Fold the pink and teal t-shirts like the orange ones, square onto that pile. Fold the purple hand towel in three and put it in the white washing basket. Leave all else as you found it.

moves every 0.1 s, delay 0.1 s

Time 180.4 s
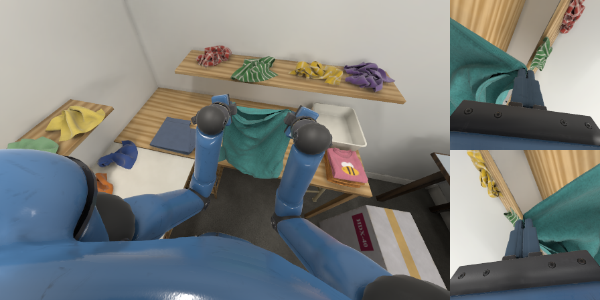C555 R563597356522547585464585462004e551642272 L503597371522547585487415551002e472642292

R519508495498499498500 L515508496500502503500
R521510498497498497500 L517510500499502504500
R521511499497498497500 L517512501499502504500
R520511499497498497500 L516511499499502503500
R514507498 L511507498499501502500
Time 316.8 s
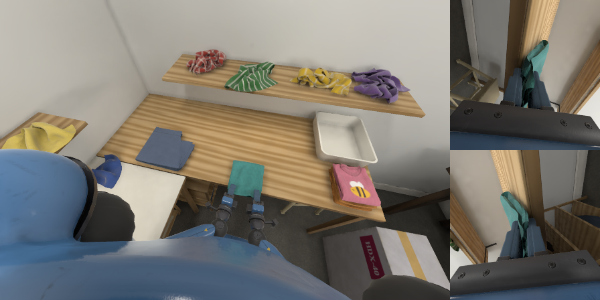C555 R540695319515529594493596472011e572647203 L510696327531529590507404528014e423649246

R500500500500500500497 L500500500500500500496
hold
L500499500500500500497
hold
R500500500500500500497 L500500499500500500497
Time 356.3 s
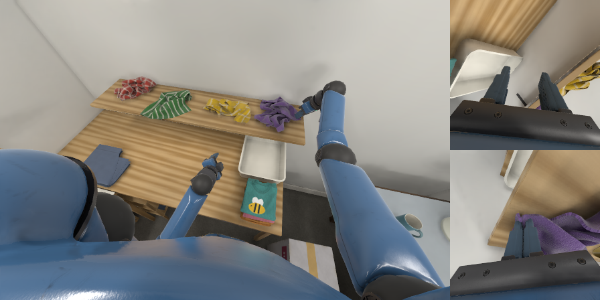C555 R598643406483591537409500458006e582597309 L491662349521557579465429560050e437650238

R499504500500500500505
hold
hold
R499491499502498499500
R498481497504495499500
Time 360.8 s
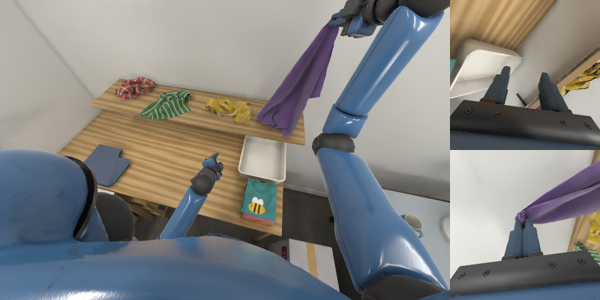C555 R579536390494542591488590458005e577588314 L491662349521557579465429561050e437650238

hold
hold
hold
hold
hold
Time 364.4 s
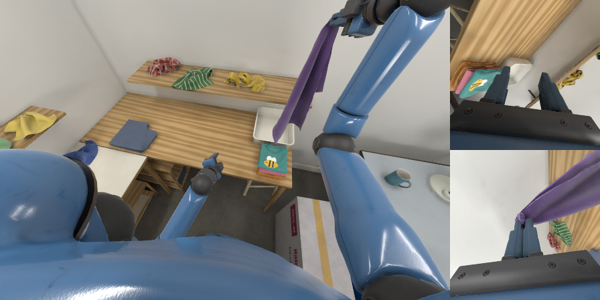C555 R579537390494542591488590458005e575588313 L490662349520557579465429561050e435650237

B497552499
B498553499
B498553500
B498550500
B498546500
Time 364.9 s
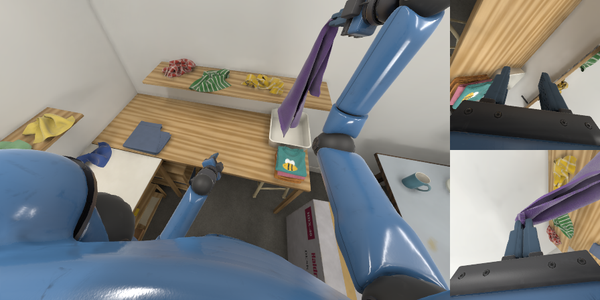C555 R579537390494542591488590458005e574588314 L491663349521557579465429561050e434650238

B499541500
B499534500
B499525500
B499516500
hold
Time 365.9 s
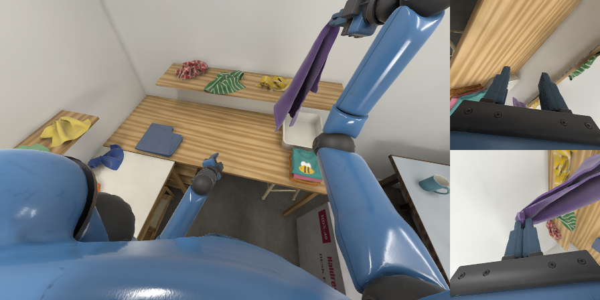C555 R579536390494542591488590458005e576588314 L490662349520557579465429561050e436650238

B500500500
hold
hold
hold
hold
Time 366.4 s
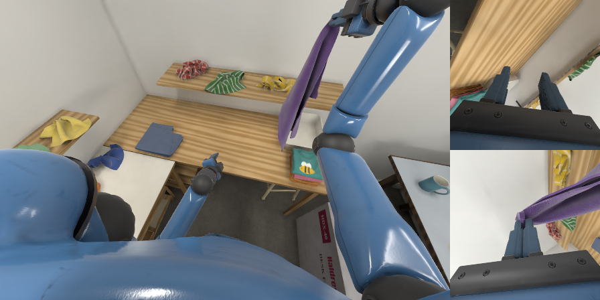C555 R579536390494542591488590458005e577588314 L491662349521557579465429561050e437650238

hold
hold
hold
hold
hold
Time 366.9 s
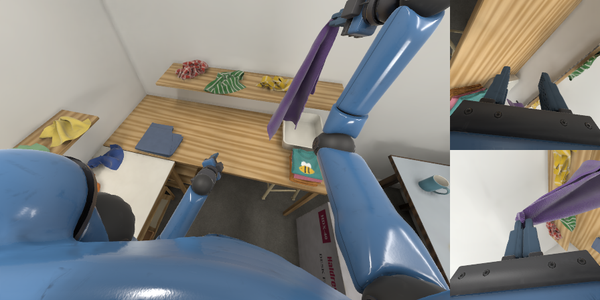C555 R580536390494542591488590458005e577588314 L491662349521557579464429561050e437650238

hold
hold
hold
hold
hold
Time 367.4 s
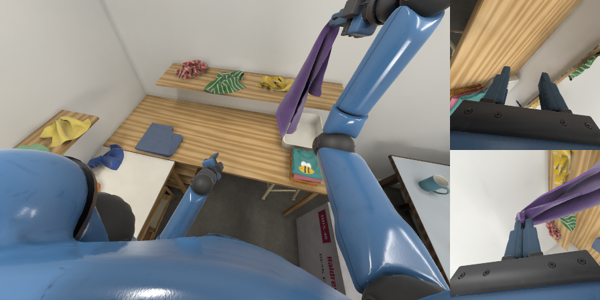C555 R580536390494542591488590458005e576588314 L491662349521557579465429561050e437650238

hold
hold
hold
hold
hold
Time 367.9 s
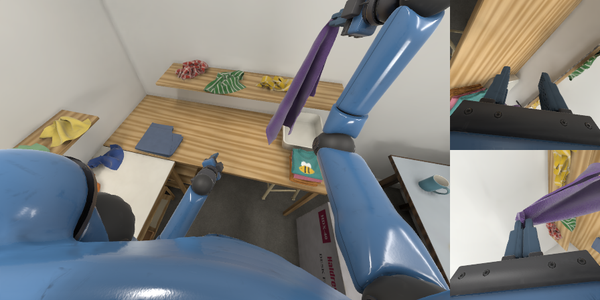C555 R580536390494542591488590458005e577588314 L491662349521557579465429561050e437650238

hold
hold
hold
hold
hold
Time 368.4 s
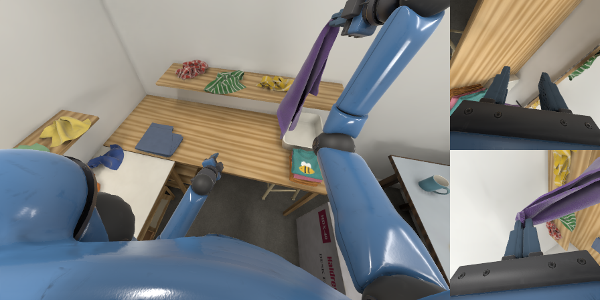C555 R580536390494542591488590458005e577588314 L491662349521557579465429561050e437650238

hold
hold
hold
hold
hold
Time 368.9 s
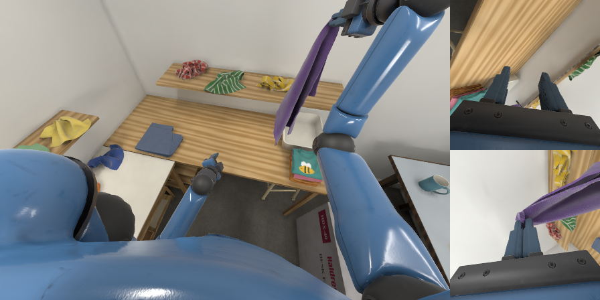C555 R580536390494542591488590458005e577588314 L491662349521557579465429561050e437650238

hold
hold
hold
hold
hold
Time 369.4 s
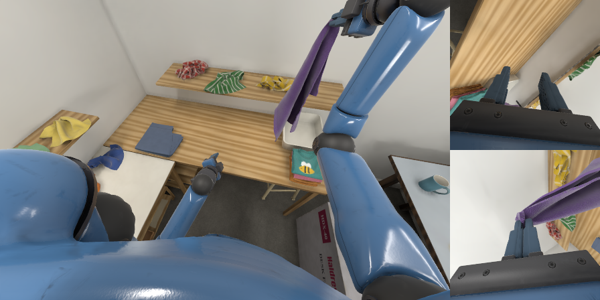C555 R580536390494542591488590458005e577588314 L491662349521557579465429561050e437650238

hold
hold
hold
hold
hold
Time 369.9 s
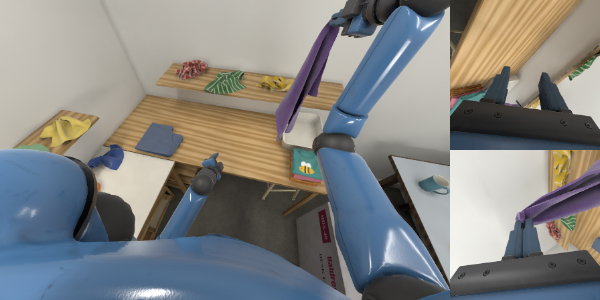C555 R580536390494542591488590458005e577588314 L491662349521557579465429561050e437650238

hold
hold
hold
hold
hold
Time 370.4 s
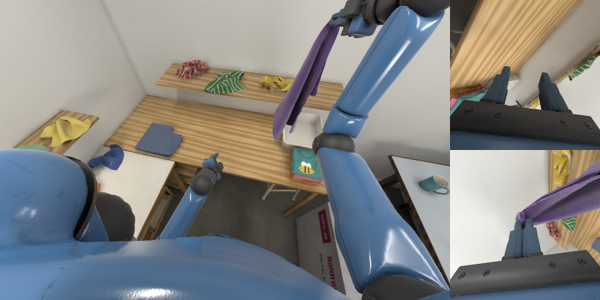C555 R580536390494542591488590458005e577588314 L491662349521557579465429561050e437650238

hold
hold
hold
hold
hold
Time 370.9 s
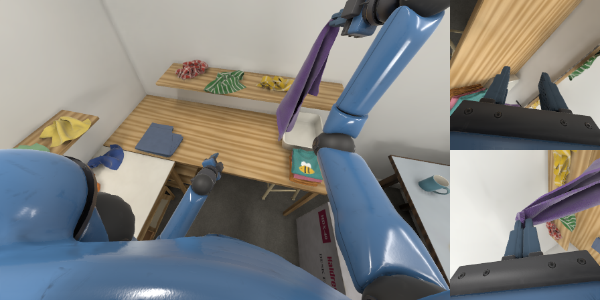C555 R580536390494542591488590458005e577588314 L491662349521557579465429561050e437650238

hold
hold
hold
hold
hold
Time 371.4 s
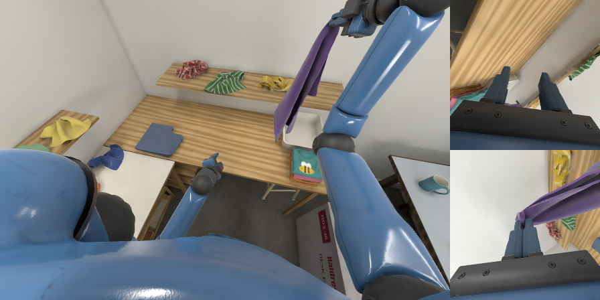C555 R580536390494542591488590458005e577588314 L491662349521557579465429561050e437650238

hold
hold
hold
hold
hold
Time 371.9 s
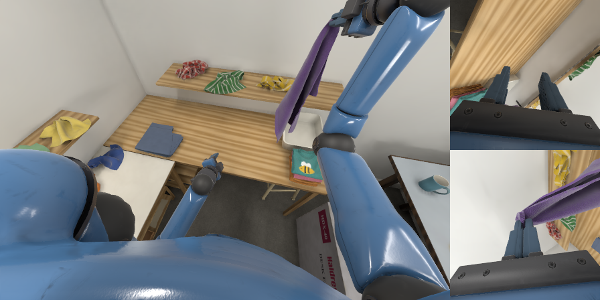C555 R580536390494542591488590458005e577588314 L491662349521557579465429561050e437650238

hold
hold
hold
hold
hold
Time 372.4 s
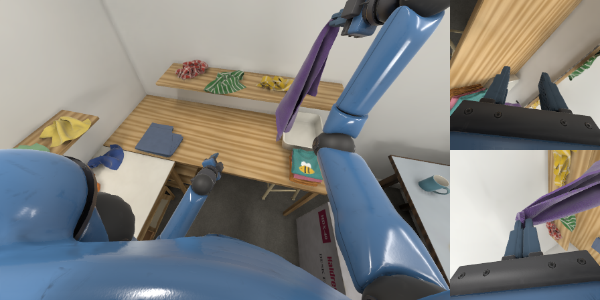C555 R580536390494542591488590458005e577588314 L491662349521557579465429561050e437650238

hold
hold
hold
hold
hold
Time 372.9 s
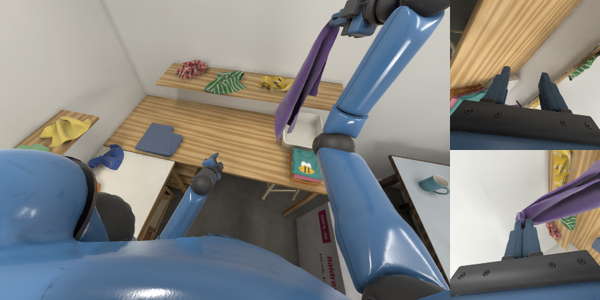C555 R580536390494542591488590458005e577588314 L491662349521557579465429561050e437650238

hold
hold
hold
hold
hold
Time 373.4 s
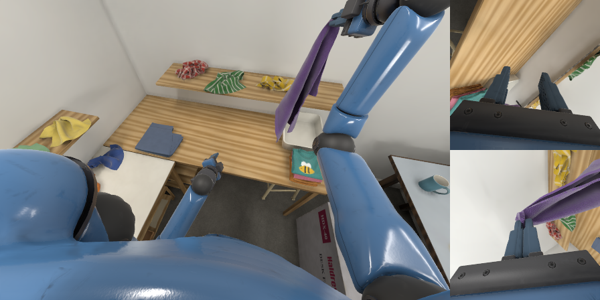C555 R580536390494542591488590458005e577588314 L491662349521557579465429561050e437650238

hold
R491504497501495497500 L489499500499501502500
R482508494502489495500 L478498500498502503500
R479510492503487494500 L475498499498503503500
R479510492503487494500 L476498499498503504497
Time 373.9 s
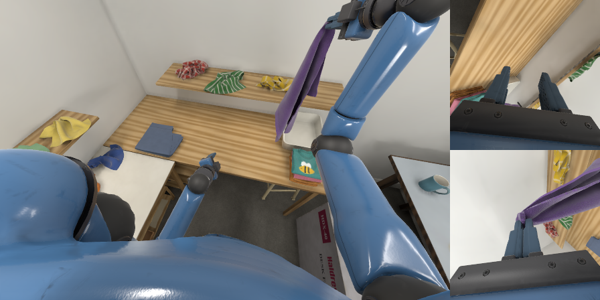C555 R576538389489541591495591459005e576591313 L486662349520559578467429562050e438650235

R479510493502487495500 L476499499498502504500
R479510494502487495500 L477498500499502504500
R479511494503487494500 L477499500498502504500
R479510494503487494500 L478499500498503504500
R478510493502487494500 L479498501498503504500
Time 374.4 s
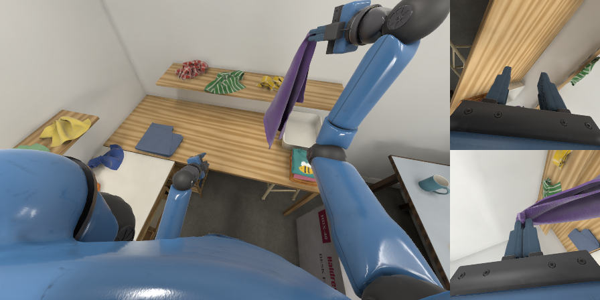C555 R564544385471538588514592464005e575598311 L473661349520563575476429566047e443649231

R478510493502488494500 L479499501498502504500
R478511494502488494500 L480499500498502504500
R478511494502487495500 L481499500498502504497
R479510493503487495500 L483500501498502504500
R479511493503487494500 L484500501498502504500
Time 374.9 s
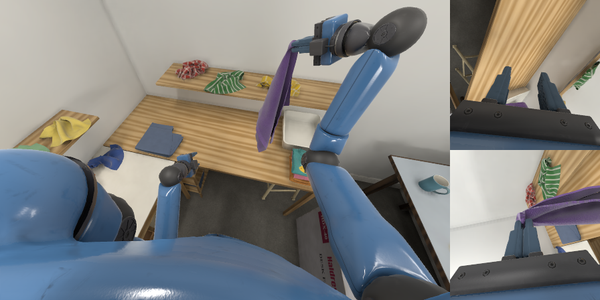C555 R552550382455539580532591474005e572603309 L462661349519567572484430570047e449650233

R478511494502487494500 L485499500498503503500
R478511494502488495500 L485499500498503503500
R478511494503489496500 L486500501498502504500
R477511494504489497500 L487500501498502503500
R477511494504490497500 L487500501499502503500
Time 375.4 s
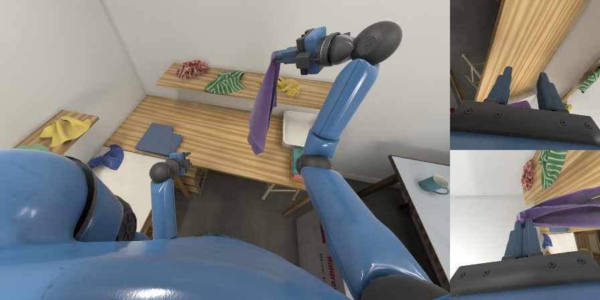C555 R540557379442541570546588487005e569607308 L454661350518571568493432573044e451651237

R478511494504490497500 L488500501499503503500
R478511494505490497500 L489500501498503503500
R477512494504490498500 L488500501498502503497
R477512494504490498500 L488501501498502502497
R477511494504490497500 L489501501498503502500
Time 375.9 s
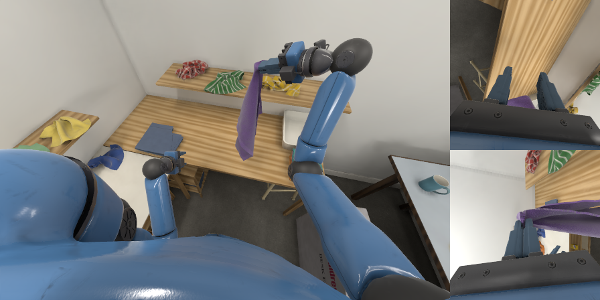C555 R527563376431539561551586504005e563612305 L447661351517574565500434575044e452652242

R477511494504490497500 L490500501499503503500
R477511495504490498500 L490501501499502503500
R477512495504490498500 L490501501498502503500
R477513494504490497500 L491501501498503503500
R477512494505490497500 L492501501498503503500
